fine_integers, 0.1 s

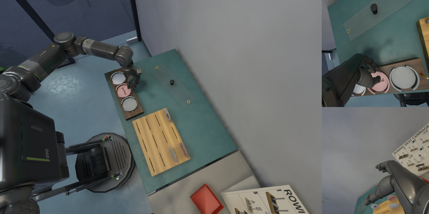R 461 -369 427, 41 90 -14, 91 -41 0, 96, tips 15 -12 123, 21 106 124, 4 106 125, -13 107 122, -28 104 102. L 464 237 80, -55 -28 -79, -73 -30 61, 14, tips 15 -33 124, 23 -61 125, 7 -62 125, -10 -40 66, -21 -39 60. Base. Camera 472 -249 840, 13 36 -92, 93 -37 -1
46146,-36938,42723,-16351,-10523,-14234,9600,1494,-1203,12306,2111,10564,12424,395,10633,12533,-1254,10668,12163,-2815,10436,10223,46420,23729,8018,21179,-13905,-4336,1366,1516,-3256,12410,2319,-6063,12486,658,-6180,12508,-977,-4001,6619,-2117,-3887,5953,0,0,0

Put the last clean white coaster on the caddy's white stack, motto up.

46141,-36979,42703,-16345,-10512,-14236,9600,1492,-1200,12307,2112,10562,12425,393,10631,12533,-1256,10666,12164,-2815,10434,10224,47820,19012,9879,21130,-14592,-3437,1427,1518,-3231,12410,2317,-6067,12485,655,-6204,12572,-983,-3997,6628,-2093,-3890,5956,-9,-9,-1
